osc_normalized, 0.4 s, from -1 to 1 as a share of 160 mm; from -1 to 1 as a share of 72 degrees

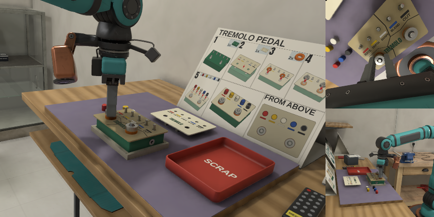R 587 186 82, 0 0 -100, -35 -94 0, 22. Camera 354 -377 312, 52 78 -34, 85 -52 11

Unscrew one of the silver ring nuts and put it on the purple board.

[0.001, -0.005, 0.019, 0.001, 0.000, 0.006, 1.00]
